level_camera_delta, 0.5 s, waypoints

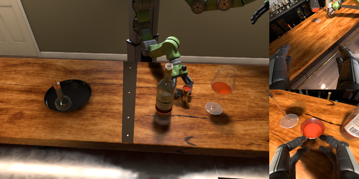R 239 719 738, 25 71 -66, -94 0 -35, 31, tips 19 -25 146, 18 22 146, -18 22 146, -18 -22 146. L 751 506 1112, -39 60 -70, -72 28 64, 126, tips 18 74 147, 18 -74 147, -18 -74 147, -18 74 147. Camera 1851, -1 68 73, 100 1 0

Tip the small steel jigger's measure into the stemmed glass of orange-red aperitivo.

R500501499500500500471t500511499i500488499m500488499r500511499 L500500500
